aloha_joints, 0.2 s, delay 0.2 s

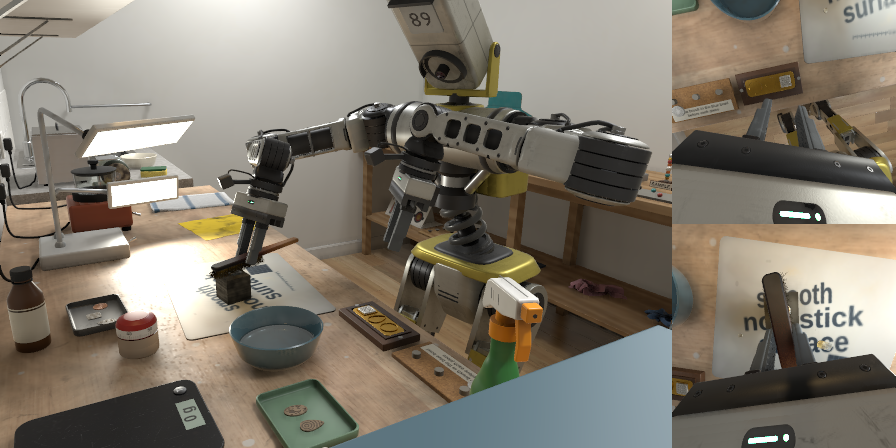R joints 71 46 -73 115 -119 86 57, 469 -157 961, 37 5 -93, 15 -99 0, 24. L joints 94 46 -81 139 -94 87 59, 321 104 1033, 24 -16 -96, -56 -83 0, 34. Torso joints 431. Base. Camera 944 734 1324, -59 -75 -29, -79 62 0
[1.634, 0.811, -1.418, 2.432, -1.646, 1.516, 1.038, 0.31, 1.235, 0.799, -1.275, 2.008, -2.084, 1.509, 0.996, 0.22, 0.431, 0.000, 0.000, 0.000]

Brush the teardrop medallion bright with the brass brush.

[1.632, 0.812, -1.420, 2.432, -1.650, 1.515, 1.037, 0.31, 1.246, 0.819, -1.269, 2.057, -2.059, 1.535, 1.021, 0.00, 0.432, 0.000, 0.000, 0.000]
